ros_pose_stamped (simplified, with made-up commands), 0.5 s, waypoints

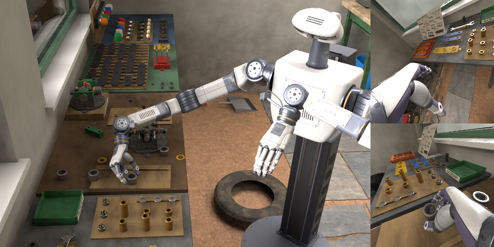R 601 -448 34, -5 68 -73, 100 8 0, 36, tips 15 12 125, 15 81 126, 7 43 74, -10 40 66, -22 39 60. L 476 73 302, 0 0 -100, -100 0 0, 96, tips 15 12 123, 21 -106 124, 4 -106 125, -13 -107 122, -28 -104 102. Base. Camera 1434 565 1085, -64 -56 -52, -66 75 1
right_pose: {position: {x: 0.6010, y: -0.4485, z: 0.0341}, orientation: {x: -0.632, y: -0.683, z: -0.249, w: 0.269}}
right_gripper: {position: 0.0356}
right_thumb: {thumb_x: 0.0151, thumb_y: 0.0118, thumb_z: 0.1247}
right_index: {index_x: 0.0152, index_y: 0.0814, index_z: 0.1257}
right_middle: {middle_x: 0.0066, middle_y: 0.0433, middle_z: 0.0742}
right_ring: {ring_x: -0.0100, ring_y: 0.0397, ring_z: 0.0662}
right_little: {little_x: -0.0217, little_y: 0.0392, little_z: 0.0597}
left_pose: {position: {x: 0.4760, y: 0.0732, z: 0.3019}, orientation: {x: 0.707, y: -0.707, z: 0.000, w: 0.000}}
left_gripper: {position: 0.0960}
left_thumb: {thumb_x: 0.0151, thumb_y: 0.0120, thumb_z: 0.1231}
left_index: {index_x: 0.0211, index_y: -0.1057, index_z: 0.1242}
left_middle: {middle_x: 0.0040, middle_y: -0.1062, middle_z: 0.1253}
left_ring: {ring_x: -0.0125, ring_y: -0.1069, ring_z: 0.1216}
left_little: {little_x: -0.0281, little_y: -0.1044, little_z: 0.1022}
base: {forward: 0.0000, left: 0.0000, turn_left: 0.000}

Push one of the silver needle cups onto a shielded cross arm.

right_pose: {position: {x: 0.6010, y: -0.4485, z: 0.0301}, orientation: {x: -0.632, y: -0.683, z: -0.249, w: 0.269}}
right_gripper: {position: 0.0272}
right_thumb: {thumb_x: 0.0151, thumb_y: 0.0178, thumb_z: 0.1247}
right_index: {index_x: 0.0152, index_y: 0.0764, index_z: 0.1257}
right_middle: {middle_x: 0.0066, middle_y: 0.0433, middle_z: 0.0743}
right_ring: {ring_x: -0.0100, ring_y: 0.0397, ring_z: 0.0663}
right_little: {little_x: -0.0215, little_y: 0.0393, little_z: 0.0597}
left_pose: {position: {x: 0.4758, y: 0.0733, z: 0.3020}, orientation: {x: 0.707, y: -0.707, z: 0.000, w: 0.001}}
base: {forward: 0.0001, left: -0.0001, turn_left: 0.000}
